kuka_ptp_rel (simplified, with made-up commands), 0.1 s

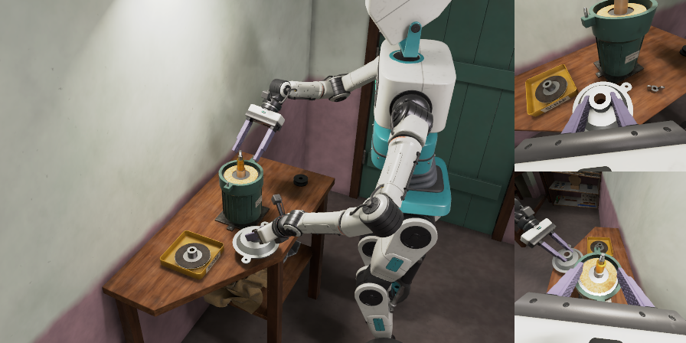R joints 47 17 -50 92 -123 62 -13, 556 75 258, 34 68 -65, 90 -44 1, 82. L joints 27 70 -66 99 -93 12 -29, 481 281 84, 57 -47 -67, -64 -77 0, 48. Torso joints 386. Base. Camera 204 1543 1252, 17 -80 -58, -98 -20 -1

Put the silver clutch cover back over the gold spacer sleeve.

R: PTP_REL {A1 -2.04, A2 3.42, A3 1.44, A4 4.83, A5 0.47, A6 1.06, A7 1.11}
L: PTP_REL {A1 1.61, A2 2.17, A3 1.05, A4 3.19, A5 -1.96, A6 2.58, A7 3.83}
L: GRIP(37.5)
